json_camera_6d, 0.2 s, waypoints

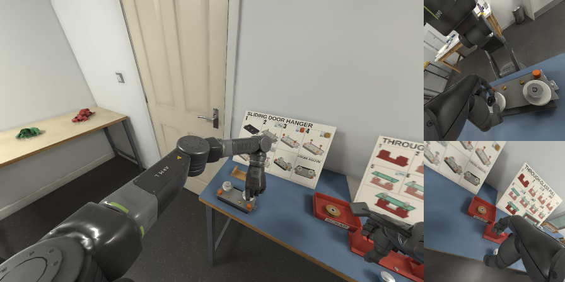R 410 271 382, 1 84 54, 68 -40 61, 56, tips 15 11 124, 24 82 125, 6 82 125, -10 40 66, -21 39 59. L 154 228 624, 0 84 55, 25 -53 81, 11, tips 18 -28 107, 18 -65 108, 7 -45 63, -10 -43 56, -22 -42 51. Base. Camera 576, -1 -84 -55
{"right": {"position": [0.410, 0.271, 0.382], "rotation": [-0.736, -0.365, 0.571, 0.677, -0.404, 0.615], "gripper": 0.056, "thumb": [0.015, 0.011, 0.124], "index": [0.024, 0.082, 0.125], "middle": [0.006, 0.082, 0.125], "ring": [-0.010, 0.040, 0.066], "little": [-0.021, 0.039, 0.059]}, "left": {"position": [0.154, 0.228, 0.624], "rotation": [-0.967, -0.137, 0.214, 0.254, -0.532, 0.808], "gripper": 0.011, "thumb": [0.018, -0.028, 0.107], "index": [0.018, -0.065, 0.108], "middle": [0.007, -0.045, 0.063], "ring": [-0.010, -0.043, 0.056], "little": [-0.022, -0.042, 0.051]}, "base": [0.000, 0.000, 0.000]}

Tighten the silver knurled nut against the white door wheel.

{"right": {"position": [0.410, 0.271, 0.382], "rotation": [-0.735, -0.365, 0.572, 0.678, -0.403, 0.614], "gripper": 0.056, "thumb": [0.015, 0.011, 0.124], "index": [0.023, 0.082, 0.125], "middle": [0.006, 0.082, 0.125], "ring": [-0.010, 0.040, 0.066], "little": [-0.021, 0.040, 0.058]}, "left": {"position": [0.155, 0.229, 0.623], "rotation": [-0.998, -0.037, 0.060, 0.070, -0.546, 0.835], "gripper": 0.014, "thumb": [0.017, -0.026, 0.107], "index": [0.017, -0.067, 0.108], "middle": [0.007, -0.045, 0.063], "ring": [-0.010, -0.043, 0.056], "little": [-0.022, -0.042, 0.052]}, "base": [0.000, 0.000, 0.000]}
